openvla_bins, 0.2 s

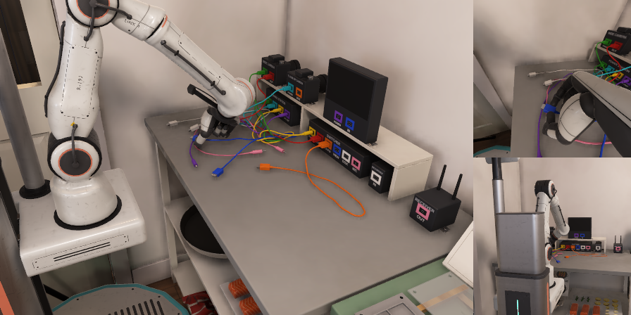R -121 -55 1316, -48 71 52, 17 -50 85, 5, tips 25 45 154, 26 82 157, 9 62 93, -14 58 83, -30 58 75. Base. Camera 1504, -1 -86 -51

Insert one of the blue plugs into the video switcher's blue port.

128 125 127 128 128 128 0 128 128 128 128 128 128 128 129 126 128 128 127 128 128 127 128 128 128
